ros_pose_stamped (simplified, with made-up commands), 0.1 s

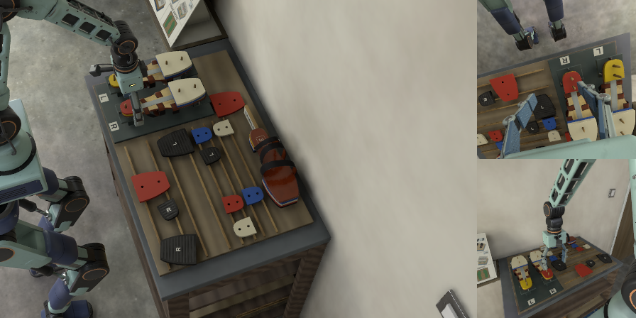R 386 53 150, 1 0 -100, 0 100 0, 98. Base. Camera 191 -1049 1612, 24 48 -84, 93 -37 5
pose: {position: {x: 0.3860, y: 0.0534, z: 0.1499}, orientation: {x: -0.001, y: 1.000, z: -0.001, w: 0.004}}
gripper: {position: 0.0977}
base: {forward: 0.0000, left: 0.0000, turn_left: 0.000}

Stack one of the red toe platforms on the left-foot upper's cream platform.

pose: {position: {x: 0.3751, y: 0.0005, z: 0.1370}, orientation: {x: -0.001, y: 1.000, z: -0.003, w: 0.001}}
gripper: {position: 0.1013}
